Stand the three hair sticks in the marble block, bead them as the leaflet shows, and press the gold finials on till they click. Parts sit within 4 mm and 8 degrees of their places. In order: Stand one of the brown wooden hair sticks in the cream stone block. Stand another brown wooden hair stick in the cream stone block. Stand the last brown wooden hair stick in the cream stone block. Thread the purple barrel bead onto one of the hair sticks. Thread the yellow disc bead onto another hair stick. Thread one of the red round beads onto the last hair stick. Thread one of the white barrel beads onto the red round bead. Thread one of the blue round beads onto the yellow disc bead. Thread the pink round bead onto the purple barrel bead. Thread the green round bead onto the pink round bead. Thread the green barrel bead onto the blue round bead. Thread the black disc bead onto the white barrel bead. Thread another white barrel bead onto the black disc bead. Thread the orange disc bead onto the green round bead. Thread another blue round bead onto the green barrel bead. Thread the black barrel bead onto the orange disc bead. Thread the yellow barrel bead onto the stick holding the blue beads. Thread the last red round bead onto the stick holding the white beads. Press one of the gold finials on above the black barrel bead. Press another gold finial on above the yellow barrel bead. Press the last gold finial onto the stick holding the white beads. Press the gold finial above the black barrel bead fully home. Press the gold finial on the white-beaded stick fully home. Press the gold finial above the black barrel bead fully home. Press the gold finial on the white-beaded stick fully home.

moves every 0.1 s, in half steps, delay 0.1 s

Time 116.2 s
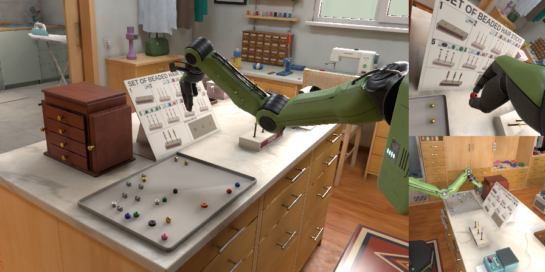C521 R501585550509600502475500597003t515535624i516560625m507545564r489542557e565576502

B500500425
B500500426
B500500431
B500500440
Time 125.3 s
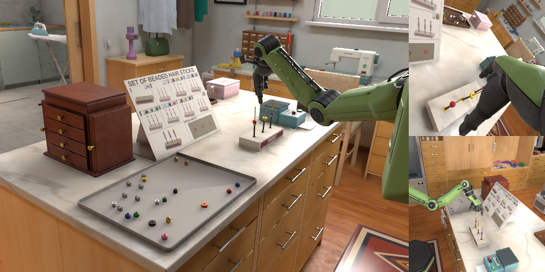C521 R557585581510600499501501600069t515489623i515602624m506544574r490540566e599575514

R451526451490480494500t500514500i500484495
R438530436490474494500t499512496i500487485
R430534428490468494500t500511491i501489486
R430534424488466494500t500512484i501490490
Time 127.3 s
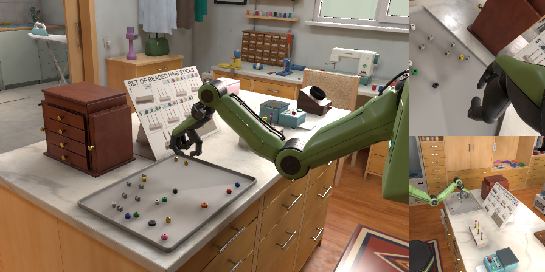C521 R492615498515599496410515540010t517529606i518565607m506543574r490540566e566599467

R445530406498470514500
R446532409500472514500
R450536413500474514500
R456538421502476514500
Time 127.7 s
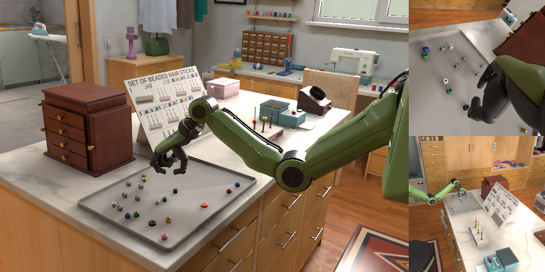C521 R481622480506600498402506520010t517529606i518565607m506543574r490540566e564601454

R470538441502482512500
R481532461502488508500
R492520482502494504500
hold
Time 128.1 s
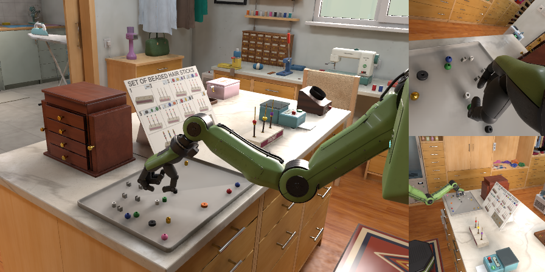C521 R476628471500600500401500510010t517529606i518565607m506543574r490540566e565603448

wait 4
R498502500
hold
hold
hold
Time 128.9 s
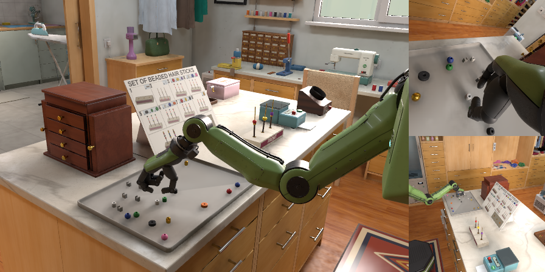C521 R476628471500600500401500510010t517529606i518565607m506543574r490540566e565603448

R498520498
R496536494500498500500
R498544494
R498538496
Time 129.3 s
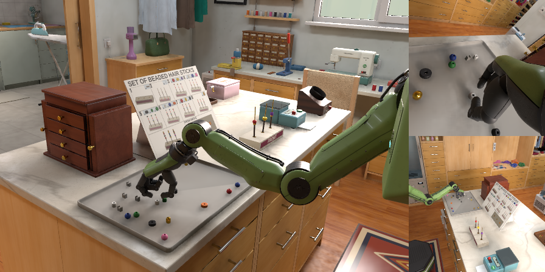C521 R475633470500600500400500509010t517529606i518565607m506543574r490540566e566604447

R500524500
hold
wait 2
Rt500504500i500495500
hold
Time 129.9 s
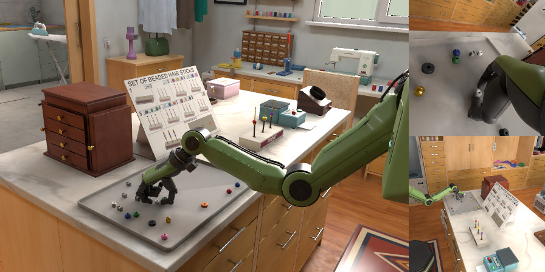C521 R475636470500600500400500509010t517529606i518565607m506543574r490540566e566605447

Rt500504500i500495500
Ri500495500
Rt500502500i500495500
Rt500502500i500495500
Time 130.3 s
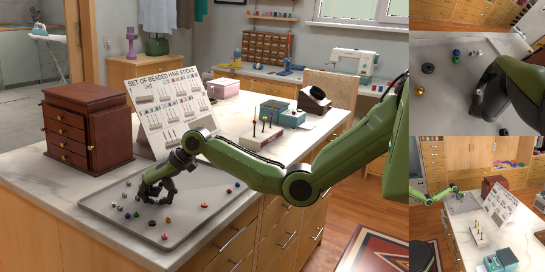C521 R475636470500600500400500509003t517533606i518559608m506543574r490540566e566605447

Rt500499500i500499500
Rt501501499i501498498m500500498r500500498
R500492500t501502498i501497497m500500497r500500497
R500472500t501504498i501496498m500500497
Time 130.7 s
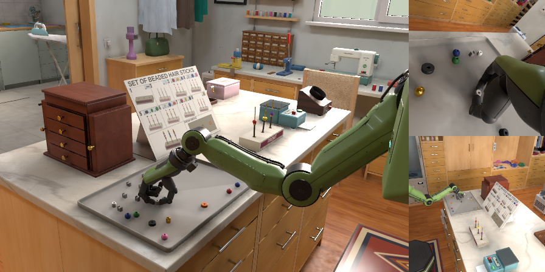C521 R475636470500600500400500509002t517533606i519557608m506543573r490540565e566605447

R506452512498506498500m500500497r500500497
R517442534494516494500m500500497r500500497
R532444559492526490500m500500497
R544454579494530486500m500500497r500500497
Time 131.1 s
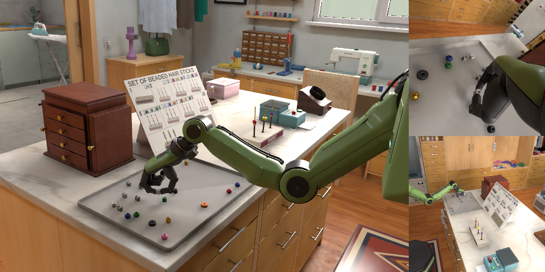C521 R478625474503600497401503517001t518534606i519557608m506543569r490540561e565602452

R552464589496532486500
R554468591498534486500m500501498r500501498
R556472592498534486500
R559474594500534488500
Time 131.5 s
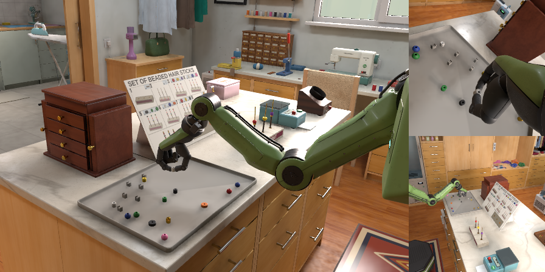C521 R489617492511599493409513539001t518535606i519557608m506544566r490541559e566600465

R561474594502534490500m500500499r500501499
R562476592502534490500
R562474592502534490500
R564474590502536492500
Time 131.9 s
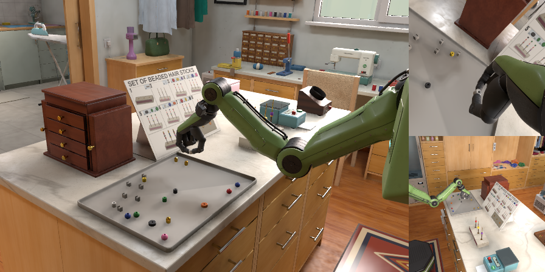C521 R501612511516598490423519561001t518535606i519557608m506544565r490542558e570597478

R568474590504536494500
R568472588506536496500
R570472588506538496500
R570472586506538498500
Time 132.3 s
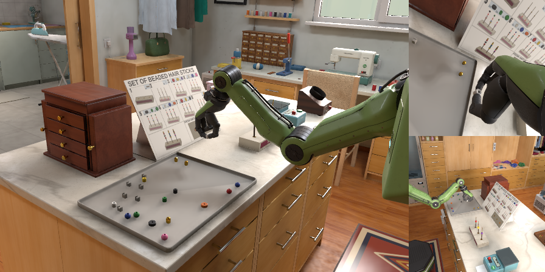C521 R514605530517598488442519579001t518535606i519557608m506544565r490542558e577593489

R572472586506538498500
R572472584508538500500
R572472582508536500500
R574472580508536502500
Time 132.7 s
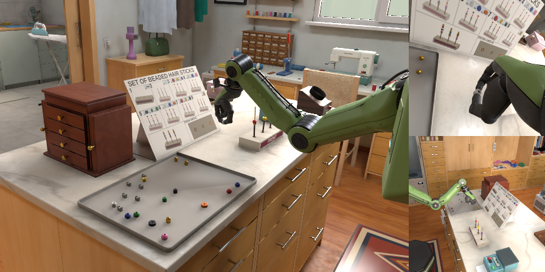C521 R529599547514598489467515593001t518535606i519557608m506544565r490542558e585588500

R574472578510536504500
R574474574510536504500
R574476574510536504500
R574480572512536506500
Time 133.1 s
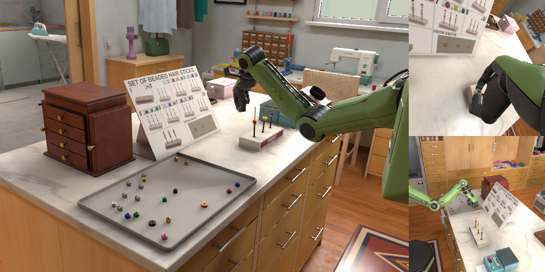C521 R543593564509599492492509599001t518535606i519557608m506544565r490542557e593582508

R570486568512536506500
R566494562512534506500
R555504549508530506500
R537514535506522504500
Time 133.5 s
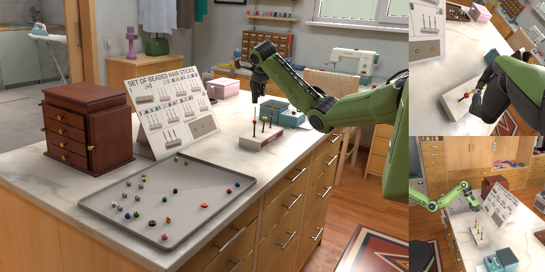C521 R557590578502600498517502599001t518535606i519557608m506544565r490542557e601579513

R522514519504512502500
hold
R504504500500502500500
R502502498
